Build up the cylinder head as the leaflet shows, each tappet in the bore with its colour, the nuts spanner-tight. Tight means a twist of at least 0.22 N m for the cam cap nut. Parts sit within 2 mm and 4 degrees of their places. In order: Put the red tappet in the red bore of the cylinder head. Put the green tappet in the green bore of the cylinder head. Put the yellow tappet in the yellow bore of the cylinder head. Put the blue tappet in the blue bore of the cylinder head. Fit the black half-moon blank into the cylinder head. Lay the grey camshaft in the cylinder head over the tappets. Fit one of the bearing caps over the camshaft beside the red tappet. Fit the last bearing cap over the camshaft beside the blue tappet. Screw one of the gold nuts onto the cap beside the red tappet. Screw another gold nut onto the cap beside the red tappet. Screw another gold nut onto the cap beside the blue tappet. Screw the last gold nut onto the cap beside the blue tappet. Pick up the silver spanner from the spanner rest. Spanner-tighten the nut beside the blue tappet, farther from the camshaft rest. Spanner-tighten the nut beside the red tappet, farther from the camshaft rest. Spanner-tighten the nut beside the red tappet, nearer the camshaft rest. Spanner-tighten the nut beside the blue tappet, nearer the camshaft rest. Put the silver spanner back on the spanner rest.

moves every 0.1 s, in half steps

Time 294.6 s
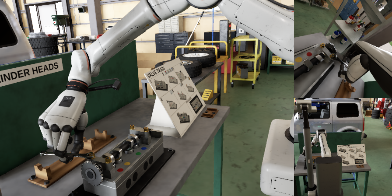C517 R440591413487599494477492403000t525552654i526581656m509564589r486562579l469559572e539483422

R510498505500508500500
R508498510500516500500
R509498514500524500500
R510498516501528502500
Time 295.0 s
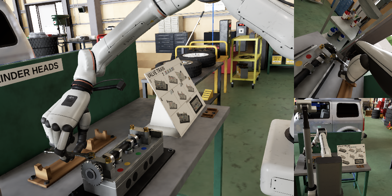C517 R441591415487599496463492407000t525552654i526581656m509564589r486562579l469559572e542480421

R512498517501530502500
R512498517501530502500
R512498515501526502500
R511498513500522500500
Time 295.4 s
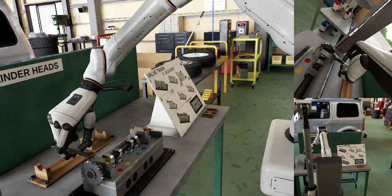C517 R443591418486599499445492417000t525552654i526582656m509564589r486562579l469559572e547474421

R509498507500512500500
hold
R505498502
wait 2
R506498506501508502500
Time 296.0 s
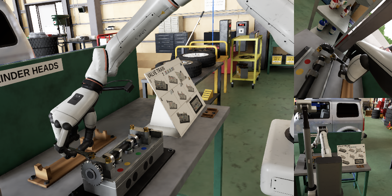C517 R443591419487599500442492419000t525552654i526582656m509564589r486562579l469559572e548473420

R510498509501514502500
R512498511500520500500
R515500512498524501500
R515498514501528502500
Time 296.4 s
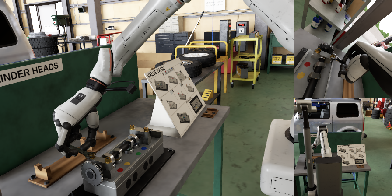C517 R444591420487599501431491428000t524553654i526582656m509564589r486562579l469559572e551469419

R518498515501530502500
R517498513501528502500
R517500511500524500500
R516498509500522500500
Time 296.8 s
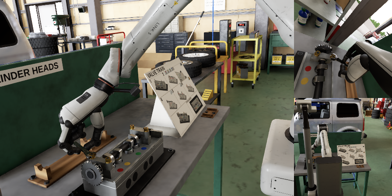C517 R446591423487599503419491442000t525553654i526582656m509564589r486562579l469559572e556465417

R515498507501518502500
R513500506503510501500
hold
R508498504500500500500
